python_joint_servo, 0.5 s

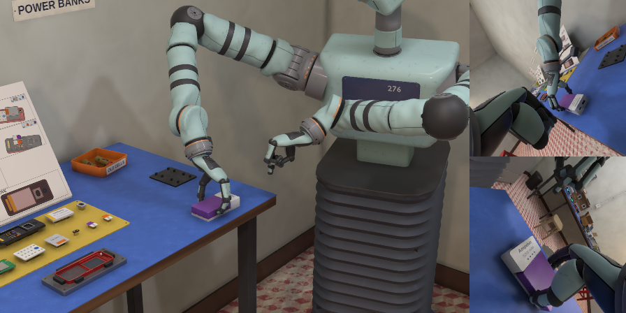R joints -42 129 28 113 -28 21 87, 468 -305 839, 23 -8 -97, 32 95 -1, 48, tips 12 6 104, 16 67 105, 3 67 104. L joints 108 17 -86 118 49 -90 123, 382 -192 908, 30 -29 -91, -66 62 -42, 0, tips 18 -37 67, 15 -38 104, 5 -36 62. Torso joints 158. Base. Camera 1739 283 1529, -85 -36 -38, -38 92 -1
right.servo_j([-0.727, 2.258, 0.491, 1.964, -0.497, 0.367, 1.523])
right.gripper.move(0.048)
right.move_thumb(0.012, 0.006, 0.104)
right.move_index(0.016, 0.067, 0.105)
right.move_middle(0.003, 0.067, 0.104)
left.servo_j([1.877, 0.298, -1.499, 2.060, 0.861, -1.568, 2.153])
left.gripper.move(0.000)
left.move_thumb(0.018, -0.037, 0.067)
left.move_index(0.015, -0.038, 0.104)
left.move_middle(0.005, -0.036, 0.062)
torso.move(0.158)
base.move(0.000, 0.000, 0.000)

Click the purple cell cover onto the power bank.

right.servo_j([-0.650, 2.249, 0.438, 1.983, -0.523, 0.390, 1.550])
right.gripper.move(0.034)
right.move_thumb(0.016, 0.044, 0.095)
right.move_index(0.017, 0.044, 0.099)
right.move_middle(0.004, 0.056, 0.102)
left.servo_j([1.881, 0.299, -1.495, 2.068, 0.866, -1.578, 2.157])
left.move_thumb(0.018, -0.037, 0.068)
